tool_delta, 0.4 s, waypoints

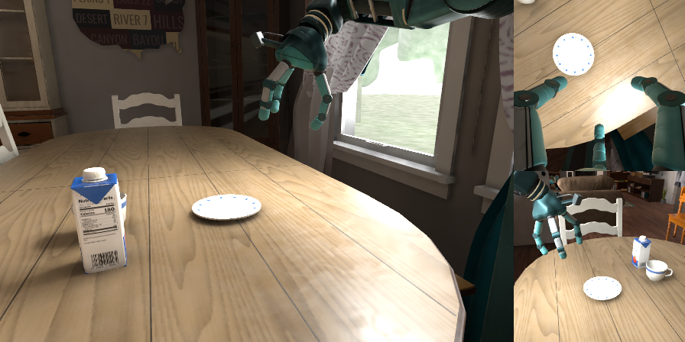R 56 54 667, -26 96 11, 66 10 74, 109, tips 0 -63 153, 54 31 153, -54 31 153. Camera 241, 0 25 97, 100 1 0

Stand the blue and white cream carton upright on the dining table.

R500393529522517456495t500503499i499499500m501499500
